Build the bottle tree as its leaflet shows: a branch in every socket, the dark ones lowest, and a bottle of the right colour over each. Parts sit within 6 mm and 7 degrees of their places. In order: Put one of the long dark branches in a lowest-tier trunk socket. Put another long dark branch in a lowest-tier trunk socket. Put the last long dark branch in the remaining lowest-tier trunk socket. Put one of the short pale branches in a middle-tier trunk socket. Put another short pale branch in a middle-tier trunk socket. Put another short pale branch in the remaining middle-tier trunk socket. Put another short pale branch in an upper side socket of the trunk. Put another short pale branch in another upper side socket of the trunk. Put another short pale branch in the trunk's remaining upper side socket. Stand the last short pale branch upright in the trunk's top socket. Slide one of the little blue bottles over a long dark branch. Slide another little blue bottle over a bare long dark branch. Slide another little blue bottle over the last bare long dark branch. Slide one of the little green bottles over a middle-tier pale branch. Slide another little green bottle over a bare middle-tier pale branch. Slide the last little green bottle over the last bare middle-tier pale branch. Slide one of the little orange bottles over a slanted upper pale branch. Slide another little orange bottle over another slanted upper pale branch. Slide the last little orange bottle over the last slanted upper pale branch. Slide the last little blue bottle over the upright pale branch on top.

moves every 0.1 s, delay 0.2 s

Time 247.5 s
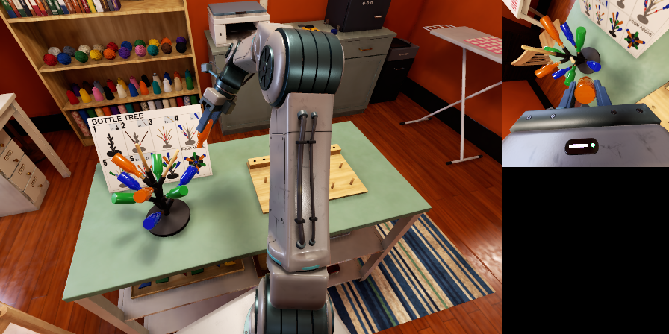C545 R464610400448582477542548577033e517536337 E472546

R490499502
hold
hold
hold
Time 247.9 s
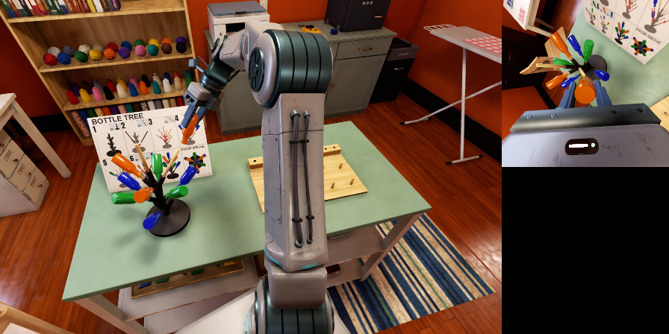C545 R455607400445581477544551574033e514537338 E472546

R496504500499500501507
R492506499
R491508499
R493509498500500501500
